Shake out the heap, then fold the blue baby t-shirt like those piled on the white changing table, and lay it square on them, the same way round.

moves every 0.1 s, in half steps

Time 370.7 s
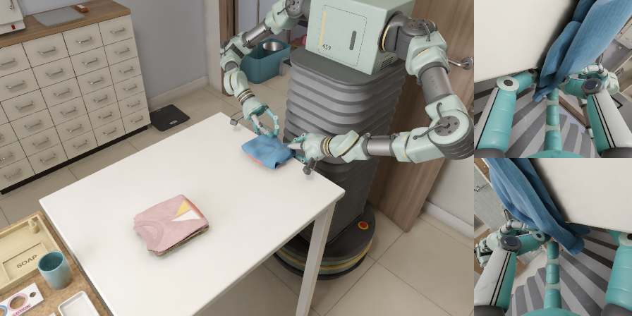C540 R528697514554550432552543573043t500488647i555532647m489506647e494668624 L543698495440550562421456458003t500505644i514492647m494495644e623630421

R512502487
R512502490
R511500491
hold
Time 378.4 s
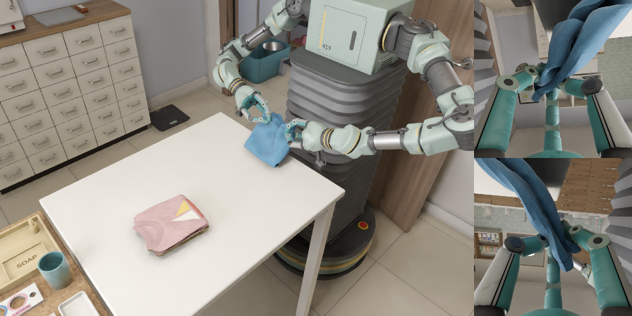C540 R522679509560536429579460546004t500495645i516508647m494505644e493669620 L538679490437537569444540427003t500505644i515494647m494495644e628622419

R487478488509506478500 L490478488522494488500
R484476488511508477500 L487476485524492486500e484484499
R483472486513508474500 L485472484526492486500
R481470485513508471500 L484468482526492486500
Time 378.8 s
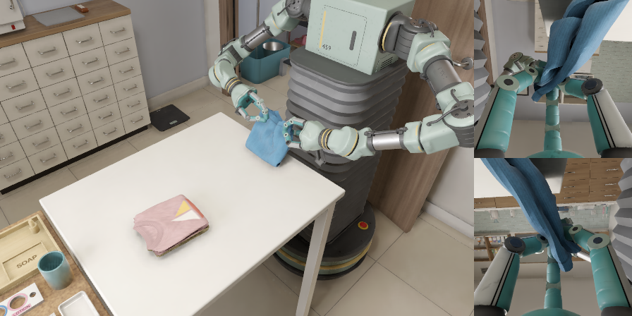C540 R520675506562532429574446540004t500495645i516508647m494505644e492670617 L536675488437532571450554432003t500505644i515494647m494495644e626619419

R478466482513508471500 L482468481528492485500
R477464481513508468500 L479464478531492485500
R475462480516510465500 L478462477533492482500
R472460477516510463500 L475460474535490483500
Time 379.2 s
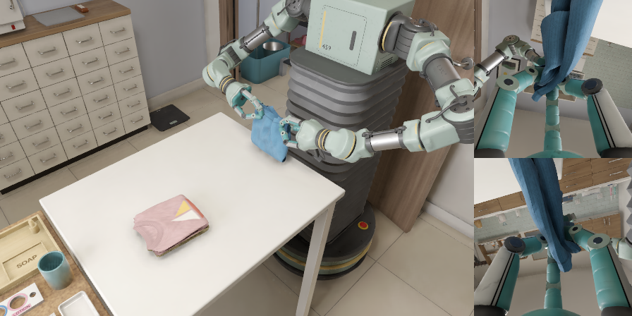C540 R515669503564526428564431532004t500495645i516508647m494505644e491670613 L532669484437526573459569440003t500505644i516494647m494495644e625616419

R471456476514510464500 L474456473535490483500
R472454474512508467500 L474454473532492486500
R472450474508506474500 L474450473527494489500
R474448475505504480500 L474450475518496492500
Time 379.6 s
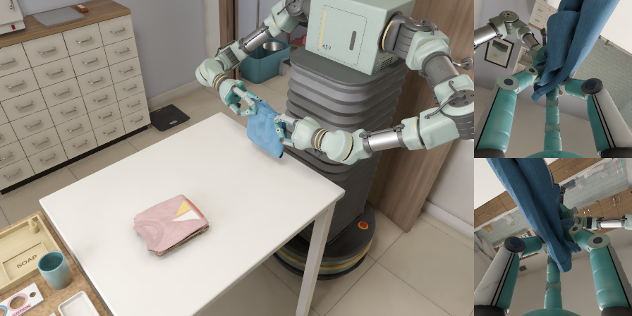C540 R511663499565519426553419525004t500495645i516508647m494505644e489669609 L528663480435519574468581451003t500505644i516494647m494495644e623613419

R475446477502502486500 L475446477513498495500
R477444478 L477444478508498500500
R478444480500502494500 L478442480506498500500
R478444482 L480444481506500500500
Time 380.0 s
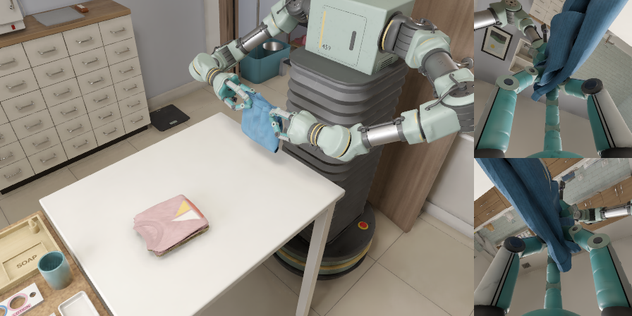C540 R506653495565516426548415524004t500495645i516507647m494505644e486667603 L523653475435516574470585456003t500505644i516494647m494495644e621608419

R482446484498500496500 L481444482
R484448485500500497500 L484448485503500500500
R485450486500500497500 L484452488
R487454488 L485454489501498501500e489470503
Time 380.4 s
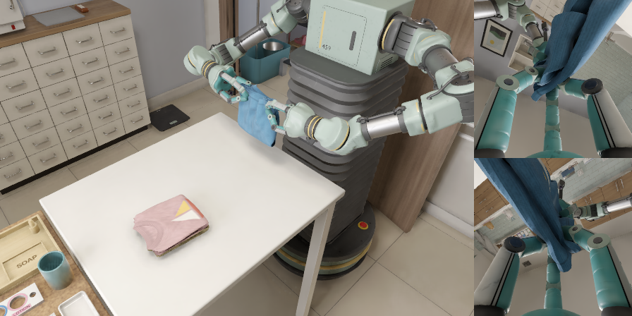C540 R503645492565514426546415524004t500495645i516507647m494505644e483663599 L520645473435515574470585457003t500505644i516494647m494495644e620603419

R488456489 L488458489501500501500
R488460489 L490460490
R491468492 L491468492
R496480496
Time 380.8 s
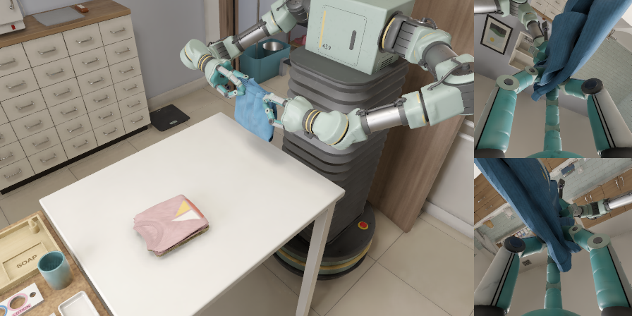C540 R501639490565514426546414524004t500495645i516507647m494505644e480660596 L518639471435514575470586458003t500505644i516494647m494495644e619598420

hold
hold
L503496503
hold
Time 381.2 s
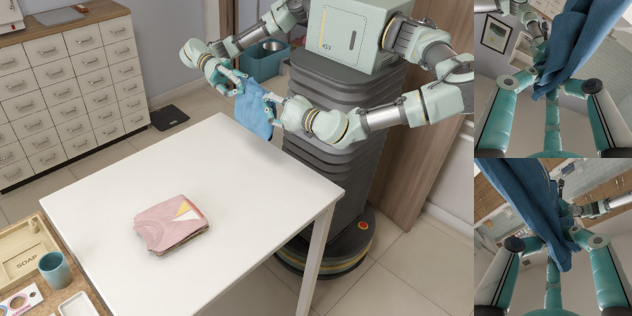C540 R501638490565514426546415524004t500495645i516507647m494505644e480659595 L518639471435514575470586458003t500505644i516494647m494495644e618597420

hold
hold
hold
hold
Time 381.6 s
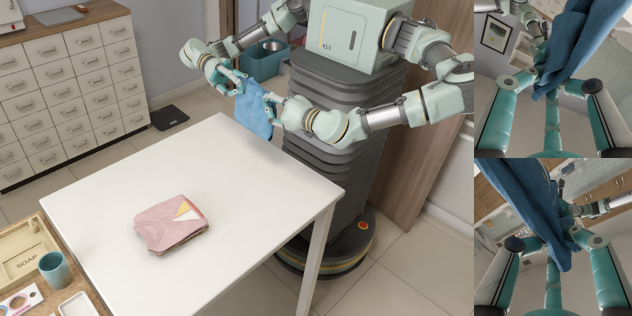C540 R501638490565514426546415524004t500495645i516507647m494505644e480659596 L518638471435514575470586458003t500505644i516494647m494495644e618597420

hold
hold
hold
hold
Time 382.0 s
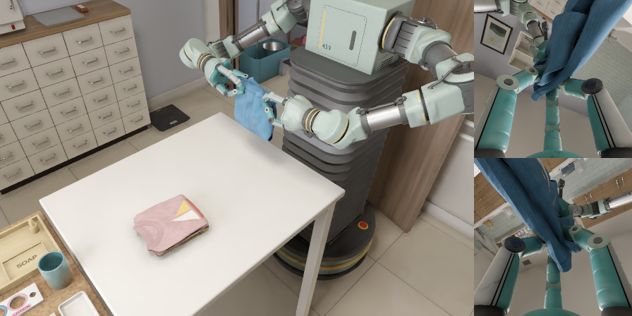C540 R501639490565514426546415524004t500495645i516507647m494505644e480659596 L518638471435514575470586458003t500505644i516494647m494495644e619597420

B503501500
B511505500
B523511500
R498500493501500499500 B535517500
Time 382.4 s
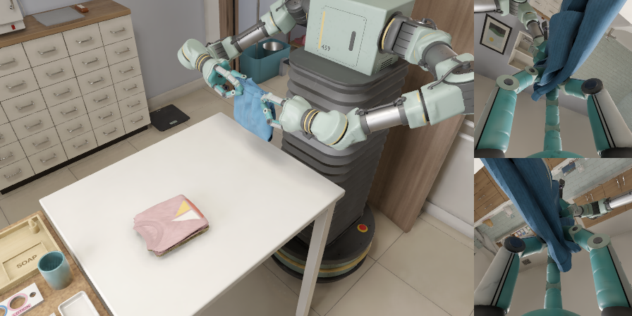C540 R499638488565514425546415524004t500495645i516507647m494505644e478659591 L516638468435514574470585457003t500505644i516494647m494495644e616598416

B542521500
B544522500
B541520500
B533515501
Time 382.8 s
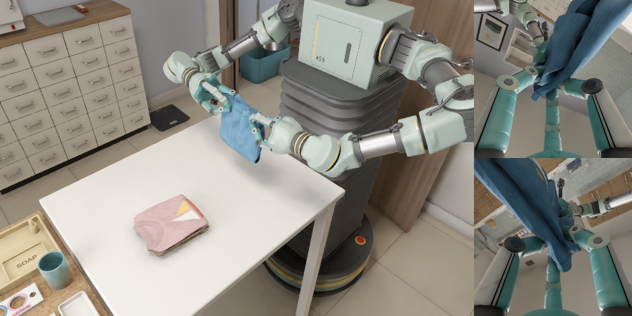C540 R490639465565514426545414523004t500495645i516507647m494505644e471659573 L507639446435514575470586458003t500505644i516494647m494495644e609598398

B520509501
hold
hold
hold
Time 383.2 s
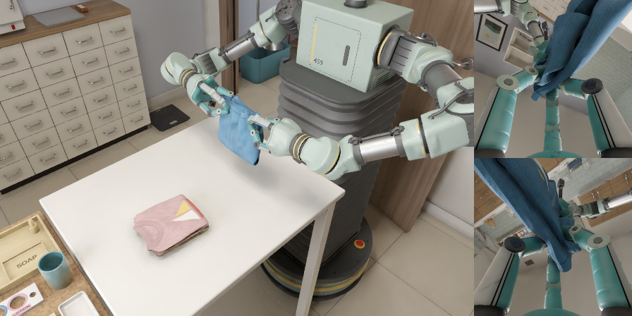C540 R490638464565514426546414524004t500495645i516507647m494505644e469659569 L507638445435514574470585457003t500505644i516494647m494495644e608597393

hold
hold
hold
R501498499
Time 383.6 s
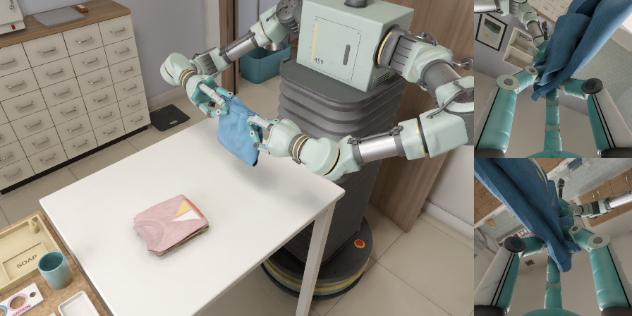C540 R489639463566514426545414524004t500495645i516507647m494505644e469659568 L506639443435514574470586458003t500505644i516494647m494495644e607598393

hold
hold
hold
hold
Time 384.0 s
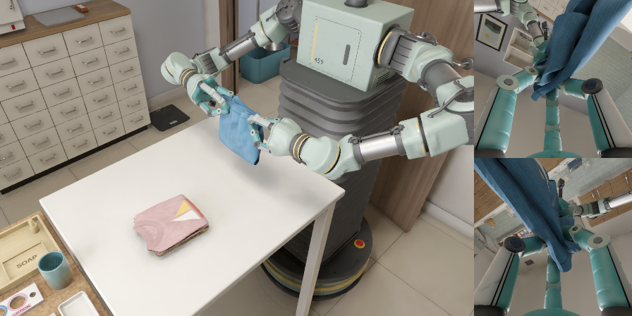C540 R490638463565514426546414524004t500495645i516507647m494505644e469659569 L507638444435514574470585458003t500505644i516494647m494495644e607597393

hold
hold
hold
hold
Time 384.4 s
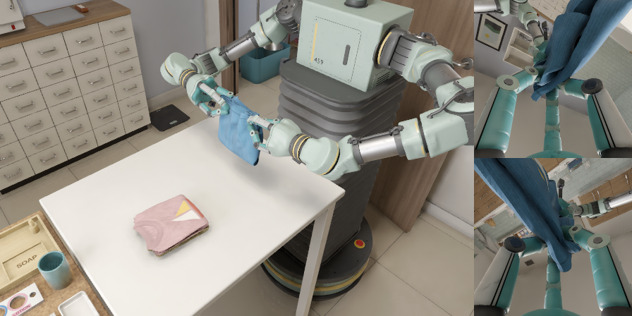C540 R489638463565514426545414524004t500495645i516507647m494505644e469659569 L506639444435514574470586458003t500505644i516494647m494495644e607597393

hold
hold
hold
R496496496 L496494496
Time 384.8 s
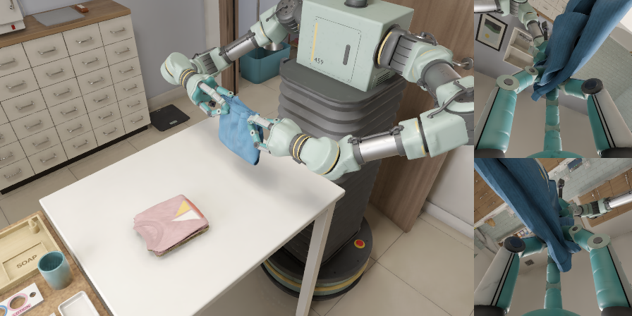C540 R489638463565514426546414524004t500495645i516507647m494505644e469659569 L506638444435514574470586458003t500505644i516494647m494495644e607597393

R490494490500502500500 L491492489
R484490485 L484490482
R481490482501504501500 L481490477499502499500
R478488477501504501500 L476490472
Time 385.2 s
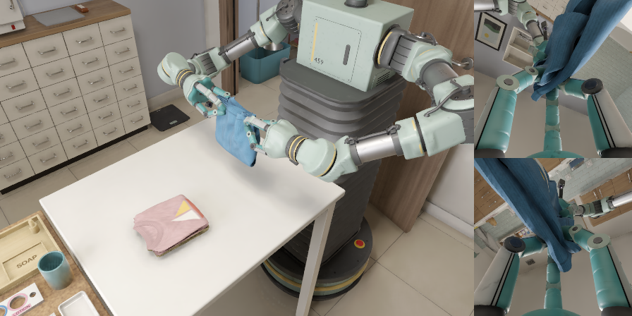C540 R486637461564515425546414523004t500495645i516507647m494505644e468658567 L504637441435514575470585458003t500505644i516494647m494495644e605597394

R474486473501506501500 L472488468
R468486467501506501500 L468486464499500499500
R463484463503506503500 L465484459497500497500e462502506
R460486460503508503500 L460484452e458504507
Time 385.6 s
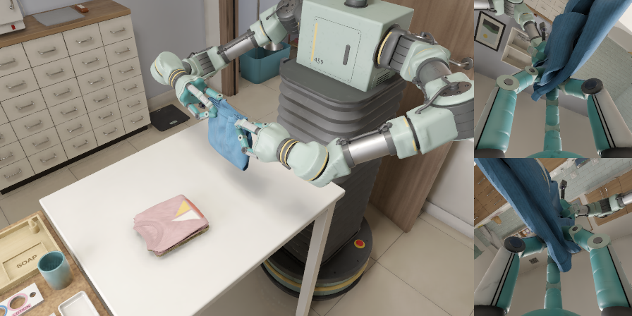C540 R481636456562516423547414521004t500495645i516507647m494505644e466655562 L499636436436516575471585457003t500505644i516494647m494495644e600595395

R458484458503508503500 L457486449e451508509
R457486455503510503500 L456488448498498496500e444506510
R456486453503510503500 L454488449
R457488455504510501500 L456486451498498496500
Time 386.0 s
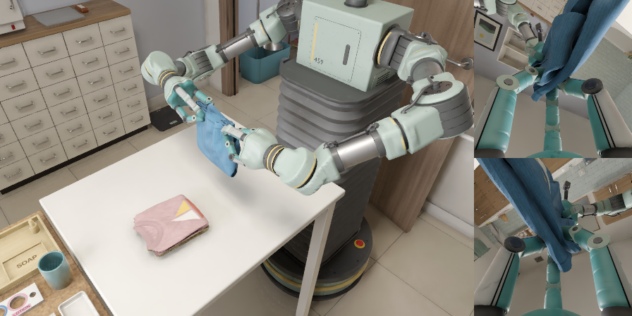C540 R473634447558518420549415517004t500495645i516507647m494505644e464651555 L490634426436518574473585456003t500505644i516494647m494495644e593596396

R459488459503510500500 L460488452
R463492463504510498500 L463490457498498496500
R469492466504510498500 L468492461
R474492470 L471494467500498497500
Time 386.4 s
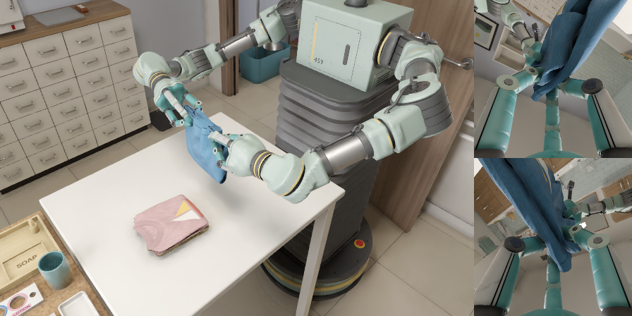C540 R466633441554520418549414512004t500495645i516507647m494505644e463647549 L483633419436520574475586455003t500505644i516494647m494495644e585597399

R477494475503508500500 L476494470500498497500e455528513
R481494479503506500500 L479496475500498497500
R485496484503506500500 L485494481500498497500
R493494490 L491496489
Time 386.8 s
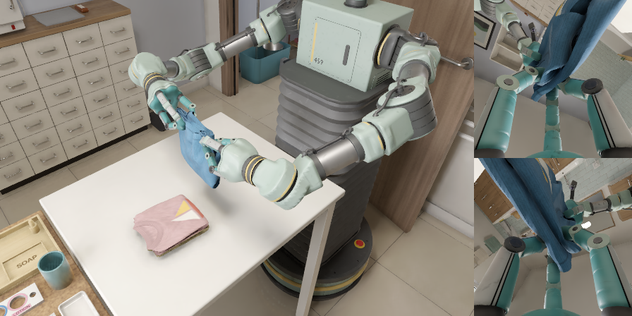C540 R462633437551521417550414509004t500495645i516507647m494505644e463645546 L479633414435521574476586455003t500505644i516494647m494495644e580600401

hold
R501496501
L503496503
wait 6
R501502501 L504500504
R501512501e503514491 L504512504e489522503
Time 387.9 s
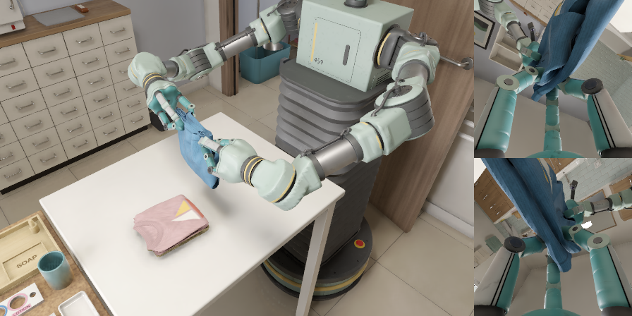C540 R462632437551521416550414509004t500495645i516507647m494505644e463644545 L479632414435521573477586455003t500505644i516494647m494495644e579601401

R501530501e503532491 L503528503e489540503
R503548503e503550491 L503550503e487560505
R503562503e503560494 L503562503e487570505
R501562501e503560494 L503562503e487570505
